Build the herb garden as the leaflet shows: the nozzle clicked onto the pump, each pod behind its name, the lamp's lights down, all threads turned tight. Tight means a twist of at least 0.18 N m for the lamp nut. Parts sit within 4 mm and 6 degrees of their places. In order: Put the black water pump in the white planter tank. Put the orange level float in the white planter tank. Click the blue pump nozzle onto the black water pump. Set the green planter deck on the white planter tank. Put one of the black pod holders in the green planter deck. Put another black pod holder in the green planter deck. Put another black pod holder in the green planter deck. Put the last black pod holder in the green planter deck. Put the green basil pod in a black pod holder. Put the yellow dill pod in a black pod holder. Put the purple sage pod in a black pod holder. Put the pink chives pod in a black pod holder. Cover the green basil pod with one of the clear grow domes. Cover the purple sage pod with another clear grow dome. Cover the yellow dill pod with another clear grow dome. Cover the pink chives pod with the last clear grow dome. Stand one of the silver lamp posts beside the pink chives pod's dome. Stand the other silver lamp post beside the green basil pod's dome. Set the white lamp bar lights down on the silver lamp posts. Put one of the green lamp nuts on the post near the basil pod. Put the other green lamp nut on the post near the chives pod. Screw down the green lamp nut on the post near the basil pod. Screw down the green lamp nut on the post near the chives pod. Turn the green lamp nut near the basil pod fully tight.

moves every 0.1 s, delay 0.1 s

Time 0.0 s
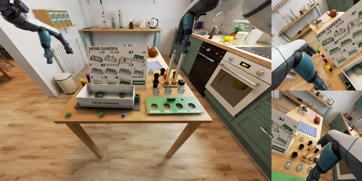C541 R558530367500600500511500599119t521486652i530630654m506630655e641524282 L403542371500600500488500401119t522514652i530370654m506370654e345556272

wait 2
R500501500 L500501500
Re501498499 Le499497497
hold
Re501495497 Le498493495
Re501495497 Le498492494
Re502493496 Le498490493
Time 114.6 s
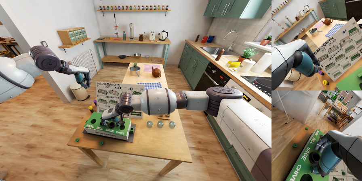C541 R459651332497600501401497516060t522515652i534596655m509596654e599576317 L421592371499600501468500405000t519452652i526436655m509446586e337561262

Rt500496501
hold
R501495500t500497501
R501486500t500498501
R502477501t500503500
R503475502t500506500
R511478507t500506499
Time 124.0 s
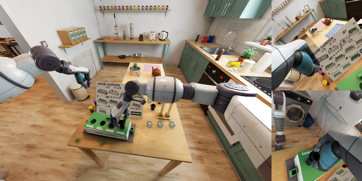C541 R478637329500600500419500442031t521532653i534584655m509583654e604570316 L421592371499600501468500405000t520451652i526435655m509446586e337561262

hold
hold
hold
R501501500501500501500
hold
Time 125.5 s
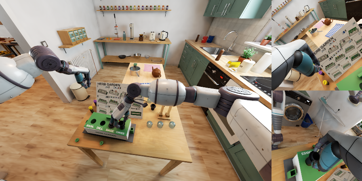C541 R478639328494600502419496442031t522532653i534584655m509583654e607573314 L421592371499600501468500405000t520451652i526435655m509446586e337561262

R500506500
R500506500
R500505500e500500500
R500504500e500499501
Re500499500
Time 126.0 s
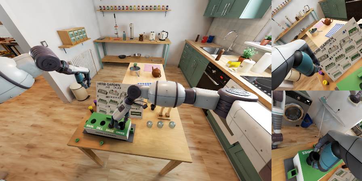C541 R478642328493600502419496442031t522532653i534584655m509583654e607574314 L421592371499600501468500405000t520451652i526435655m509446586e337561262

R500501500 Lt501498499
hold
hold
hold
R499505500
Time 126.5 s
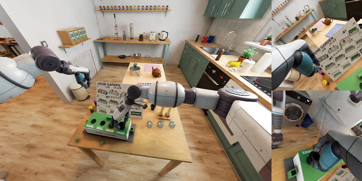C541 R478642328493600502419496442031t522532653i534584655m509583654e607574314 L421593371499600501468500405000t520451652i526435655m509446586e337561262

R499511500
R500516500
R500517500
R500516500
R500513500e498504500
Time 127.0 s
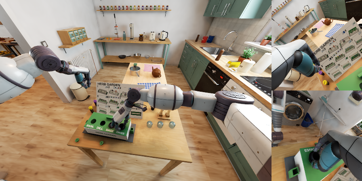C541 R478649328493600502419496442031t522532653i534584655m509583654e606578313 L421593371499600501468500405000t520451652i526435655m509446586e337561262

R500507500
hold
R500504500
hold
hold
R500500501500500500500
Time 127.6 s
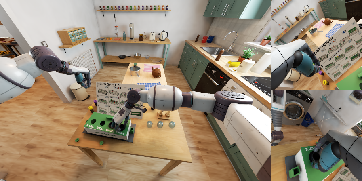C541 R478651328494600502419496442031t522532653i534584655m509583654e606578313 L421593371499600501468500405000t520451652i526435655m509446586e337561262

hold
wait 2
R500501500t502510498i499493498m500498499
R500502500t501504500i499497500m500499500
R500503500t500499500i500501500m500501500
R500504500
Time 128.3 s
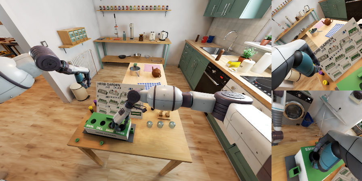C541 R478651329494600502419496442033t522531653i534585655m509584654e606579313 L421592371499600501468500405000t520451652i526435655m509446586e337561262

Rt500499500i500501500m500501500
Rt500499500i500501500m500502500
Rt500497500i500502500m500503500
Rt500492500i500507499m500508500
Rt500487501i500510500m500513501
Rt500484501m500511501
Rt500484501m500504500
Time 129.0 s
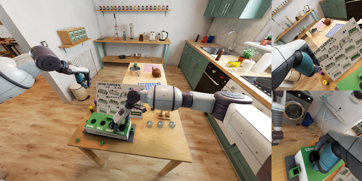C541 R478651328494600503419496442047t521527652i534594655m509595655e606579313 L421592371499600501468500405000t520451652i526435655m509446586e337561262

Rt500486501
hold
hold
R501503501
R501494500t501496500
R502484500t501498500
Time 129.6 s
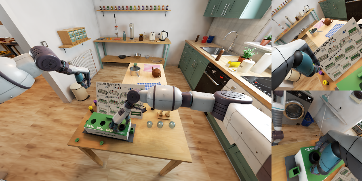C541 R478651328494600503419497442061t521515653i534596655m509597654e606578314 L421592371499600501468500405000t520451652i526435655m509446586e337561262

R506479503t500505500
R512483507t500507500
R523488515500501500500t500507500e516490494
R534489524500503500500e523488490
R542490530500504500500e526489487
